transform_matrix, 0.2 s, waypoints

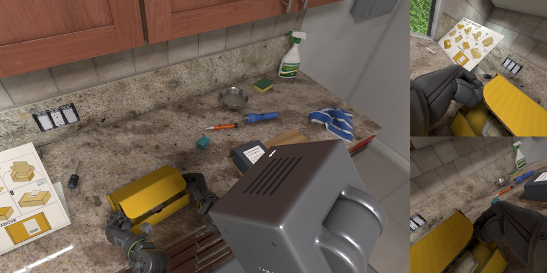R 486 -85 115, 79 49 -36, 53 -85 1, 1, tips 13 32 104, 17 45 106, 3 45 105, -10 41 101, -23 41 92. L 479 132 115, 82 -43 -37, -47 -88 -1, 1, tips 13 -31 104, 19 -46 105, 4 -45 105, -11 -41 101, -23 -41 92. Base. Camera 42 165 868, 55 -42 -73, -57 -82 4
right matrix: 0.305 0.527 0.793 0.486 0.199 -0.850 0.488 -0.085 0.931 0.009 -0.364 0.115; gripper: 0.001; thumb: 0.013 0.032 0.104; index: 0.017 0.045 0.106; middle: 0.003 0.045 0.105; ring: -0.010 0.041 0.101; little: -0.023 0.041 0.092
left matrix: 0.320 -0.467 0.824 0.479 -0.177 -0.884 -0.432 0.132 0.931 -0.008 -0.366 0.115; gripper: 0.001; thumb: 0.013 -0.031 0.104; index: 0.019 -0.046 0.105; middle: 0.004 -0.045 0.105; ring: -0.011 -0.041 0.101; little: -0.023 -0.041 0.092
base: 0.000 0.000 0.000

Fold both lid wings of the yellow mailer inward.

right matrix: 0.309 0.556 0.771 0.484 0.211 -0.831 0.515 -0.084 0.927 0.003 -0.374 0.106; gripper: 0.000; thumb: 0.013 0.048 0.098; index: 0.017 0.032 0.101; middle: 0.003 0.042 0.104; ring: -0.010 0.040 0.101; little: -0.023 0.042 0.092
left matrix: 0.327 -0.493 0.806 0.478 -0.185 -0.870 -0.457 0.130 0.927 0.000 -0.376 0.107; gripper: 0.000; thumb: 0.014 -0.046 0.098; index: 0.017 -0.035 0.101; middle: 0.004 -0.039 0.103; ring: -0.010 -0.040 0.101
base: 0.000 0.000 0.001
